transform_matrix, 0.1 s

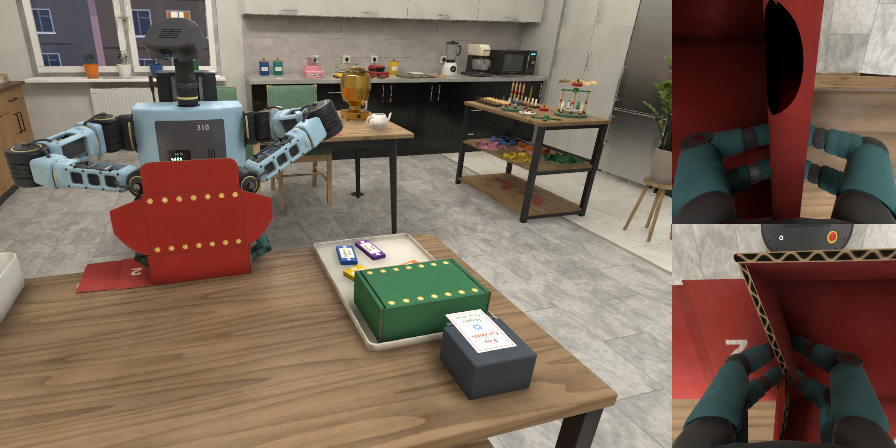R 448 -105 817, -1 -1 -100, 0 100 -1, 0, tips 18 -2 131, 19 14 130, -19 7 127, -19 -8 127. L 457 113 802, 0 0 -100, -1 100 0, 3, tips 19 11 107, 19 -9 105, -19 -9 106, -19 10 106. Base. Camera 1531 32 1371, -88 27 -40, 28 96 2
right matrix: -1.000 -0.002 -0.012 0.448 -0.002 1.000 -0.010 -0.105 0.012 -0.010 -1.000 0.817; gripper: 0.000; thumb: 0.018 -0.002 0.131; index: 0.019 0.014 0.130; middle: -0.019 0.007 0.127; ring: -0.019 -0.008 0.127
left matrix: -1.000 -0.012 0.000 0.457 -0.012 1.000 -0.002 0.113 0.000 -0.002 -1.000 0.802; gripper: 0.003; thumb: 0.019 0.011 0.107; index: 0.019 -0.009 0.105; middle: -0.019 -0.009 0.106; ring: -0.019 0.010 0.106
base: 0.000 0.000 0.000

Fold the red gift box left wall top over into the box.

right matrix: -1.000 -0.001 -0.008 0.450 -0.001 1.000 -0.010 -0.104 0.008 -0.010 -1.000 0.817; thumb: 0.017 0.000 0.130; index: 0.019 0.010 0.129; middle: -0.019 0.001 0.124; ring: -0.019 -0.002 0.124
left matrix: -1.000 -0.011 -0.006 0.457 -0.011 1.000 0.003 0.113 0.006 0.003 -1.000 0.799; gripper: 0.000; thumb: 0.019 0.006 0.103; index: 0.019 -0.004 0.102; middle: -0.019 -0.003 0.102; ring: -0.019 0.003 0.101
